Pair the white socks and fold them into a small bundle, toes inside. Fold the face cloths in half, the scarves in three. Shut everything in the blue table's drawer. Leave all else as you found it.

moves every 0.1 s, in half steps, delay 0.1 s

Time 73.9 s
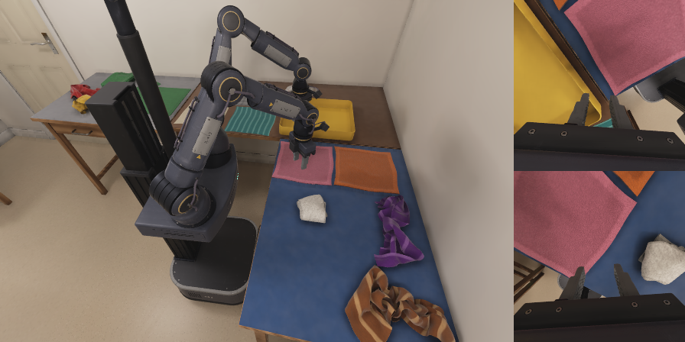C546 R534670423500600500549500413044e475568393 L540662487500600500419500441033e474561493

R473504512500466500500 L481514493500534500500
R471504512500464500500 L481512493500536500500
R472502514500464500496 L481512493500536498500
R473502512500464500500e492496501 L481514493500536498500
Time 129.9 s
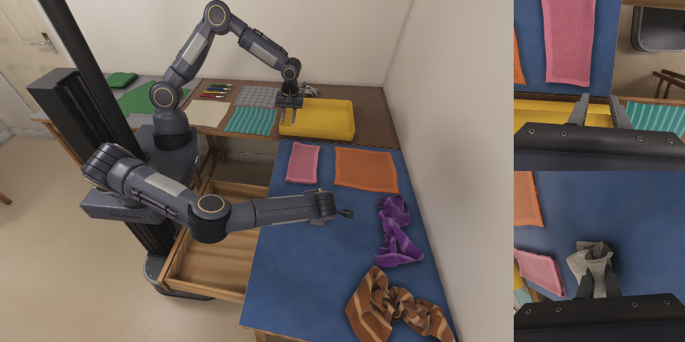C546 R545686379510586551483552416015e465617328 L528656476500600500403500523033e463558496

R478432501
R469428506
R461436511
R449448513e474450469
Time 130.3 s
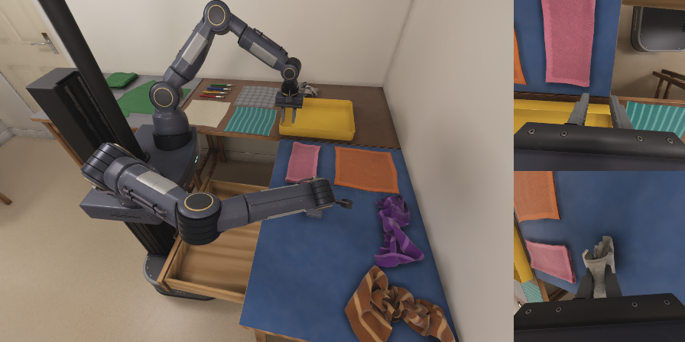C546 R539672380510586551483552416015e461607322 L528656476500600500403500523033e463557496

R442464518
R433480524
R431492528
R432498532
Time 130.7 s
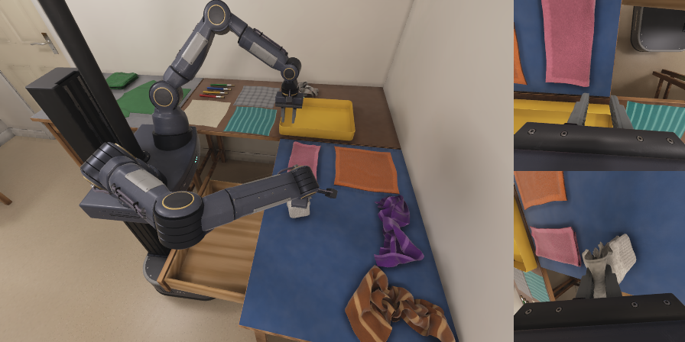C546 R526668384510586551483552416015e455599315 L528656476500600500403500523033e463557496

R432500534
R432500536
R433500538
R437500537e490472499
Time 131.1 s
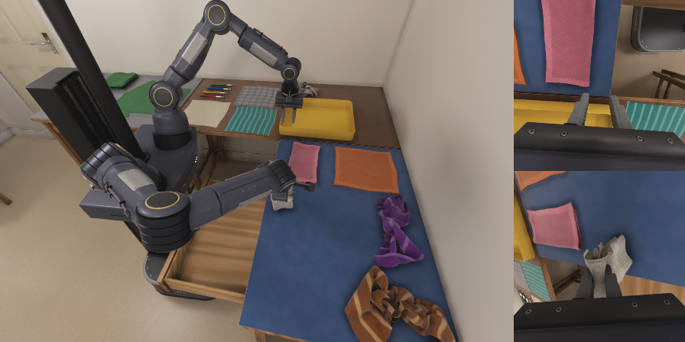C546 R513668392510586551483552416015e451593312 L528656476500600500403500523033e463557496

R433502540e492470503
R433502540e493468505
R433502538
R432502536
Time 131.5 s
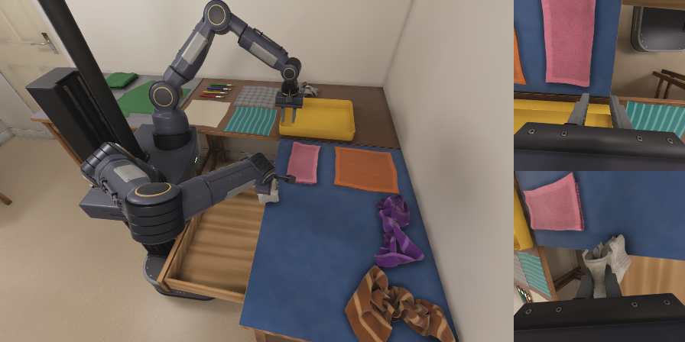C546 R499669400510586551483552416015e449586313 L528656476500600500403500523033e464557496

R432504534500498500500
R432510532500494500500
R434518531500490500500
R438526531500488500500
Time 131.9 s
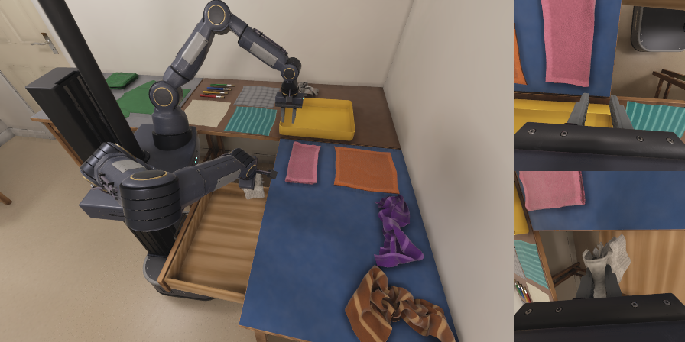C546 R485671407509586551486552416015e449581316 L528656476500600500403500523033e464557496

R437532529500490500500
R439538527500490500500e525496531
R443542524500490500500e528494539
R446546522500490500500e533498546
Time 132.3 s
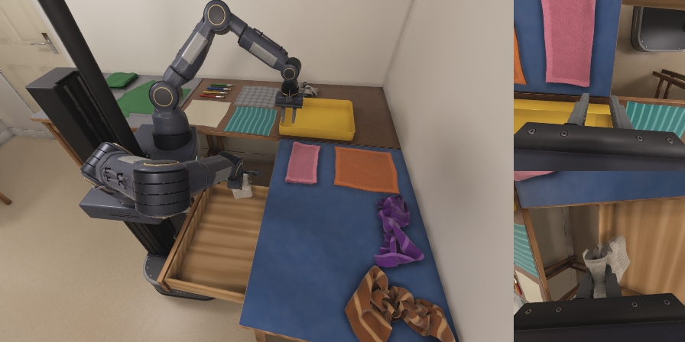C546 R473679412505586551492552415015e454580323 L528656476500600500403500523033e464557496

R446552522500490500500e536496558
R450552517500490500500e537502560
R447554513500488500500e535530535
R451558509500490500500
